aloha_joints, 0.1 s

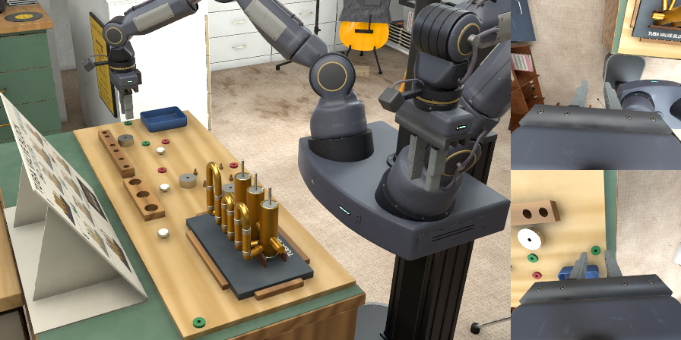R joints 32 41 -8 63 -12 65 -33, 487 -552 908, 0 0 -100, 0 -100 0, 32. L joints -11 -18 -20 106 -26 88 -8, 266 375 1124, 0 0 -100, 0 -100 0, 30. Torso joints 513. Base. Camera 856 996 1583, -39 -79 -48, -90 44 1
[-0.187, -0.317, -0.353, 1.854, -0.454, 1.536, -0.148, 0.27, 0.552, 0.714, -0.133, 1.093, -0.210, 1.136, -0.577, 0.29, 0.513, 0.000, 0.000, 0.000]

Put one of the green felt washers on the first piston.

[-0.187, -0.317, -0.353, 1.854, -0.454, 1.536, -0.148, 0.27, 0.550, 0.715, -0.133, 1.092, -0.210, 1.137, -0.574, 0.29, 0.513, 0.000, 0.000, 0.000]
